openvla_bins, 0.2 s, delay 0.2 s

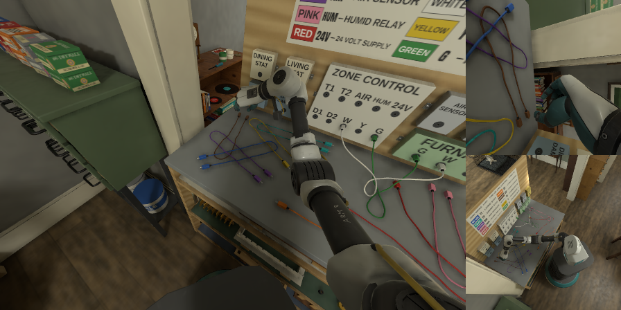R 46 -197 684, -8 10 99, -100 0 -8, 17, tips 15 24 125, 15 70 126, 6 43 74, -10 40 66, -21 39 60. Base. Head -17 39. Camera 1317, 4 -68 -74

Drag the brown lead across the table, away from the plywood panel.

133 138 137 131 130 131 46 128 128 128 128 128 128 128 128 128 128 128 128 128 128 128 128 128 128 128 128
